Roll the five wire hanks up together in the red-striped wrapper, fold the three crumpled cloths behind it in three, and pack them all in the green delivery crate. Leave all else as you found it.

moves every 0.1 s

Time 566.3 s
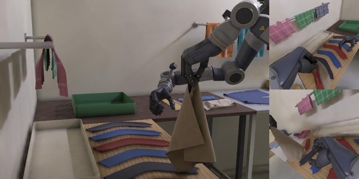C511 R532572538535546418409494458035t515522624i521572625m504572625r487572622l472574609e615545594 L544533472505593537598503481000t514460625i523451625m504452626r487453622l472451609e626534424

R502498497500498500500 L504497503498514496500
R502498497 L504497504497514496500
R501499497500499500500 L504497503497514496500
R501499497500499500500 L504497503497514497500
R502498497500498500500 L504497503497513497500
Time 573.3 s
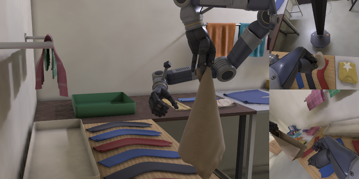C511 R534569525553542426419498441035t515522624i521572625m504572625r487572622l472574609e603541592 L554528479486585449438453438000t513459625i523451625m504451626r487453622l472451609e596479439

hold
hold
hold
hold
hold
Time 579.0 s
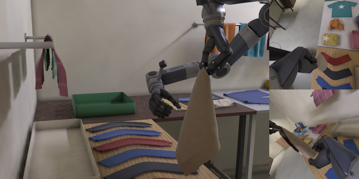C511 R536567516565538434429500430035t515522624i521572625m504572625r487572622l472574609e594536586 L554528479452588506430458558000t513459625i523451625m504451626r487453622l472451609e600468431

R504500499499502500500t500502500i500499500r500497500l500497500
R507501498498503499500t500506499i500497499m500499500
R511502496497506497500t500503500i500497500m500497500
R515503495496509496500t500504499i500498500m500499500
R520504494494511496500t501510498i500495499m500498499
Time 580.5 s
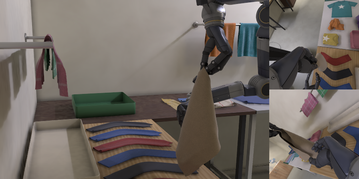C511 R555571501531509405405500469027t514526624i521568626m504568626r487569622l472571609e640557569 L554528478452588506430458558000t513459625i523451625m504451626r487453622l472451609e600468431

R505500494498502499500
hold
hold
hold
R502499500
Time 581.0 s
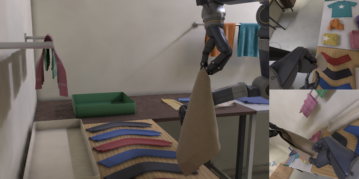C511 R556572500529507405404500471027t514526624i521568626m504568626r487569622l472571609e642557567 L554528478452588506430458558000t513459625i523451625m504451626r487453622l472451609e600468431

hold
R502500499
R502500497
R502500495
R502500493
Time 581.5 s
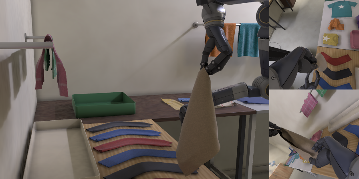C511 R557572498529507405404500471027t514526624i521568626m504568626r487569622l472571609e642557566 L554528478452588506430458558000t513459625i523451625m504451626r487453622l472451609e600468431

R503501491
R503502489
R503502488500501500500
R503501488
R503501489
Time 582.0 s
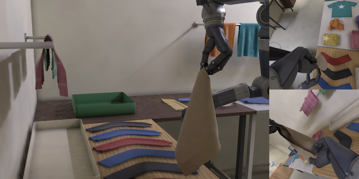C511 R557573492528507404404500472027t514526624i521568626m504568626r487569622l472571609e642557566 L554528478452588506430458558000t513459625i523451625m504451626r487453622l472451609e600468431

R503501489
R503501489
R503500490
R504500491
R504500491
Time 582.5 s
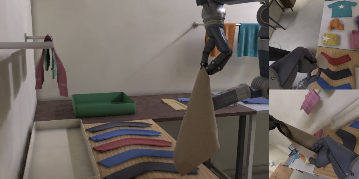C511 R559574486528507404404500471027t514526624i521568626m504568626r487569622l472571609e642557567 L554528478452588506430458558000t513459625i523451625m504451626r487453622l472451609e600468431

R504500491
R503500493
R502500495
hold
R501499499
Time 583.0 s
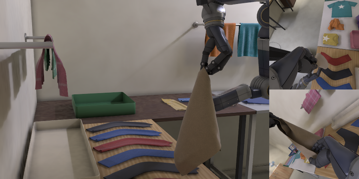C511 R559574484528507404404500472027t514526624i521568626m504568626r487569622l472571609e641557567 L554528478452588506430458558000t513459625i523451625m504451626r487453622l472451609e600468431

R502499500
hold
hold
hold
hold
hold
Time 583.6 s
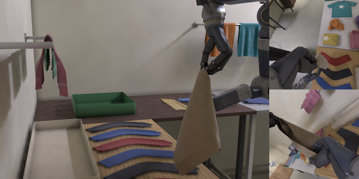C511 R559574483528507404404500472027t514526624i521568626m504568626r487569622l472571609e641557567 L554528478452588506430458558000t513459625i523451625m504451626r487453622l472451609e600468431

hold
R501500501
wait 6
Rt501501500i500498500m500499500r500499500l500499500
R502499499t501505500i500494500m500495500r500494500l500495500
R502499498m500495500l500495500
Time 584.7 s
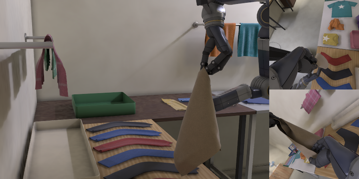C511 R559574484528507404404500472024t515527624i521566626m504566626r487567622l472569609e641557567 L554528478452588506430458558000t513459625i523451625m504451626r487453622l472451609e600468431

R501499497t500505500i500494500m500494500r500494500l500495500
R501500498t500504500i500494500m500494500r500494500l500494500
Rt500504500i500494500m500494500r500494500l500494500
Rt500504500i500494500m500494500r500494500l500494500
Rt500504500i500494500m500494500r500494500l500494500
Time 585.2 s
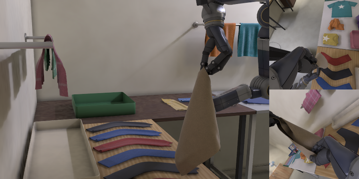C511 R559574483528507404404500472009t516534624i521557626m504558626r487558622l472561609e641557567 L554528478452588506430458558000t513459625i523451625m504451626r487453622l472451609e600468431

Rt499504500i500493499m500494499r500494500l500494500
Rt499505500i500493499m500494500r500494500l500494500
Rt500505500i500494499m500494500r500494499l500494500
Rt500506500l500495500
Ri500497499m500498499
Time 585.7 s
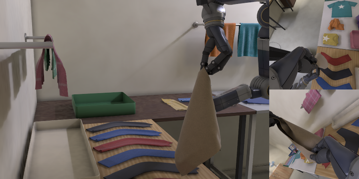C511 R559574483528507404404500472000t515536626i521550625m504550627r487548621l472551610e641557567 L554528478452588506430458558000t513459625i523451625m504451626r487453622l472451609e600468431

Rt501512496i499494498m501496498r500499500
Rt502519493i499491496m501493496
Rt502523491i499488495m501492496
hold
hold
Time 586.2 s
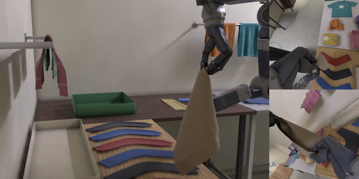C511 R559574483528507404404500472000t515539625i523550626m504549626r487547621l472549610e641557567 L554528478452588506430458558000t513459625i523451625m504451626r487453622l472451609e600468431

hold
hold
hold
hold
hold
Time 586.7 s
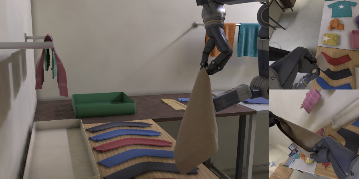C511 R559574483528507404404500472000t516539625i524550626m504549626r487547621l472549610e641557567 L554528478452588506430458558000t513459625i523451625m504451626r487453622l472451609e600468431

hold
hold
hold
hold
hold
R500497504503500502500 L502499499500494501500
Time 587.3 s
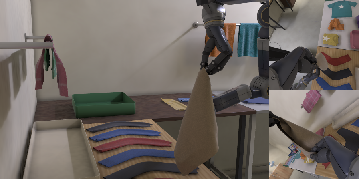C511 R559574483528508404404500471000t516539625i524550626m504549626r487547621l472549610e641557567 L554528478452588506430458557000t513459625i523451625m504451626r487453622l472451609e600468431

R498496507505500503500 L502500499500488502500
R497495509506500503500 L501500499501486502500
R497496510507500503500 L501499499501486502500
R497496510507500503500 L501499498501486502500e499500502
R497496509506500502500i496489495 L502500498501486501500
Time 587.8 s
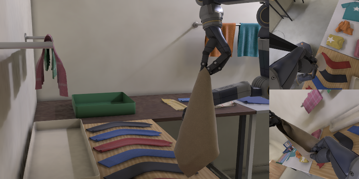C511 R557573487528520406404498472000t516539625i524550626m504549626r487547621l472549610e642557566 L554528477449586495420455539000t513459625i523451625m504451626r487453622l472451609e599469431

R497495509506500502500 L502500498501486501500
R496495509506500503500 L501500499501485502500e499500502
R497495508506500503500 L501499499500484502500e499494505
R498494508506501503500i499488495 L501499499500484501500e500490505
R498493508507501503500 L501499499500483501500
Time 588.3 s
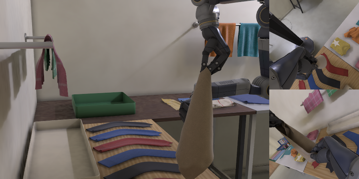C511 R555571492526531409404497472000t514539625i521550626m504549626r487547621l472549610e642557566 L554528476451585481413453514000t513459625i523451625m504451626r487453622l472451609e599467433

R498493507507500503500 L501499498500483501500
R498494507506500503500 L501500498500483502500
R497494507506501503500e496500507 L501500499500483502500e499500502
R498494507507501503500 L501500499500483501500
R498494507507500503500 L500499498500483501500
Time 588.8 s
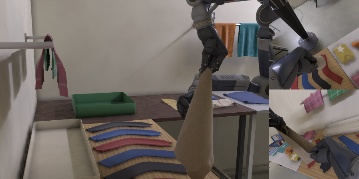C511 R553568496522544413404495473000t514540625i521551626m504549626r487547621l472549610e641557568 L554528475458584466414451485000t513459625i523451625m504451626r487453622l472451609e599468434

R499493506506500503500 L500499499501483501500
R499492505505500503500 L500499498501483500500
R498492505505501502500 L500500498500483499500e499501503
R498492505506501502500 L500500498500483499500
R499493505506500503500 L500499498501483499500
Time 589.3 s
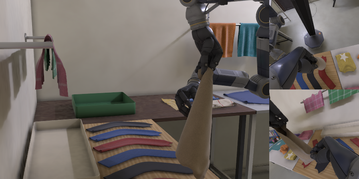C511 R551564500519555419404494473000t514540625i521551626m504549626r487547621l472549610e639557570 L554528473473585454425452456000t513459625i523451625m504451626r487453622l472451609e598469435

R499493505506500503500 L500499498501483499500
R498492505506500503500 L500499497500483499500
R499492504506501503500 L500500497500483500500e500501500
R499492504505501502500 L500500498501483500500
R499492504505501502500 L500499497502483499500
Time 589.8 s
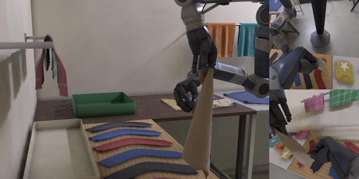C511 R549561503515565425404492473000t514540625i521551626m504549626r487547621l472549610e636557573 L554528472490586449442454433000t513459625i523451625m504451626r487453622l472451609e598470434

R499492504505500503500 L500499497502483499500
R499493504505500503500 L500499497501483500500
R499492504505501502500 L500499497501483500500e501500496
R499492503506501502500 L500500497502483499500
R499492503506500503500 L500499497502483499500
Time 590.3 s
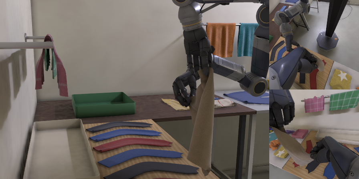C511 R548557505511573432404490473000t514540625i521551626m504549626r487547621l472549610e633555577 L554528470508587452466457416000t513459625i523451625m504451626r487453622l472451609e599472431

R499492503505500503500 L500500497501483500500
R498492504505501502500 L500500496502483500500
R499491503505501502500 L501499496503483500500e504500490
R499491502505501502500 L501499496503483501500e506498488
R499491503504501502500 L500499496503483501500
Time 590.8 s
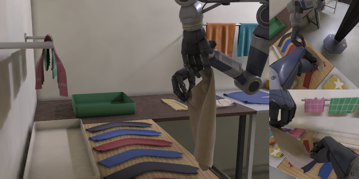C511 R547554507508578438404489473000t514540625i521551626m504549626r487547621l472549610e628554580 L553528469521589460492460409000t513459625i523451625m504451626r487453622l472451609e602472426

R499491503504501503500 L500499497503483501500
R499491503505501503500 L500499497503483501500
R499491503505500502500 L501500496503483501500
R499492502504500502500 L501499496503484500500
R500495501 L501499498502491500500
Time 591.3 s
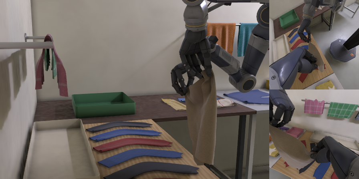C511 R545549508503584445405487473000t514540625i521551626m504549626r487547621l472549610e622552583 L553528467532591474523466409000t513459625i523451625m504451626r487453622l472451609e606474418

hold
hold
R501499501501500500500
hold
hold
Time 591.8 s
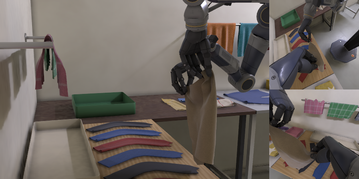C511 R545549509503584446404487473000t514540625i521551626m504549626r487547621l472549610e622552583 L553528467532591474524466409000t513459625i523451625m504451626r487453622l472451609e606474417

hold
L502499500500499500500
hold
L501499500
hold
hold
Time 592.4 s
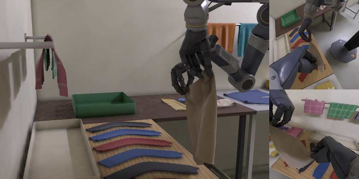C511 R545549509503584446405487473000t514540625i521551626m504549626r487547621l472549610e622552583 L553528467532591475524466409000t513459625i523451625m504451626r487453622l472451609e606474417

hold
hold
hold
hold
hold
R501496500501501501500 L501500498501495502500
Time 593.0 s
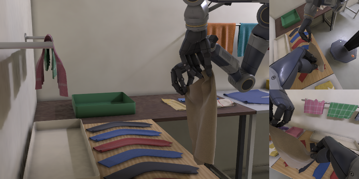C511 R545549509504584446405487473000t514540625i521551626m504549626r487547621l472549610e622552583 L553528467532591475524466409000t513459625i523451625m504451626r487453622l472451609e606474417

R500494501502501502500 L501499497503489503500
R500492500503500502500e489494507 L502499496504486503500
R501492500504500501500 L502499497504486503500
R500493501504501501500 L501499497503486503500
R499493501503501502500 L501499497503487504500
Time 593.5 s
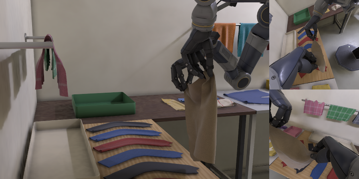C511 R545546509501587451405486474000t514540625i521551626m504549626r487547621l472549610e617549586 L553528466532594487544473415000t513459625i523451625m504451626r487453622l472451609e613475409

R500492501503501502500 L502499497504487504500
R500492501503501502500 L502499497504486503500
R500492501503500502500 L502499497504486503500
R500493501504500501500 L501500497503487503500e513499489
R500493501504501502500 L501499497503487504500
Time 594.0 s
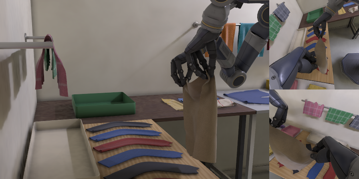C511 R543542510497590457405484474000t514540625i521551626m504549626r487547621l472549610e612547587 L553528465527596502568482429000t513459625i523451625m504451626r487453622l472451609e620475402

R500493500503501502500 L502499498503486505500
R500493500502500501500 L503499498502486506500
R500493501503501501500 L503499497502487506500e515492491
R500493501503501502500 L502499497502487505500
R500492500503501502500 L502499498502486505500
